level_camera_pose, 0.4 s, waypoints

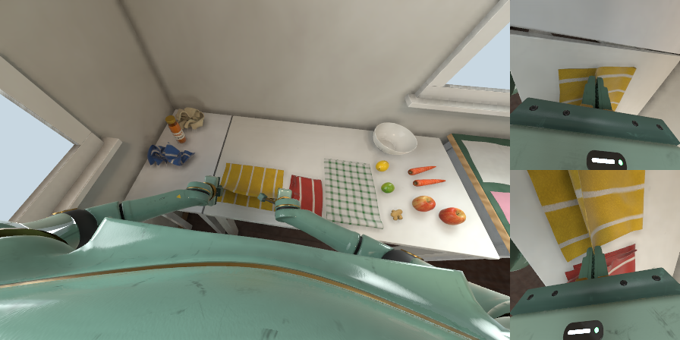R 109 700 259, 4 86 50, 13 -50 85, 2. L -161 698 311, 12 86 49, 15 -50 85, 3. Base. Head 8 60. Camera 745, 0 87 50, 100 0 0
R527675315504586550513450585002 L460675328512586549515450585003 B500500500 E500500

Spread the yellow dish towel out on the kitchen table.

R527681309504585552512448584000 L459680322512585552515447583000
